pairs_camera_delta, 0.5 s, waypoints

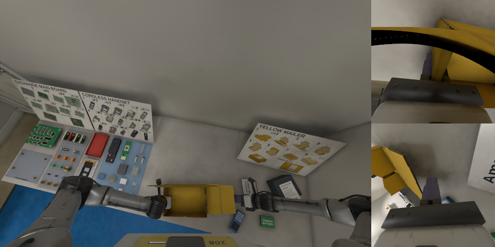R 287 426 781, -64 28 71, 76 24 60, 0. L -110 430 791, 14 30 94, 99 -5 -13, 9. Base. Head 0 69. Camera 920, 0 -36 -93

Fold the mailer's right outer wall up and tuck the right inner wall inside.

R: position x=-41 y=-15 z=-37 rotation rx=+0.4 ry=+0.3 rz=+0.0 grip=+20 | L: position x=+4 y=+0 z=+0 rotation rx=+0.3 ry=-6.1 rz=+2.4 grip=-9 | base forward=+0 left=+0 turn_left=+0.0 | head pan=+0.2 tilt=-0.1
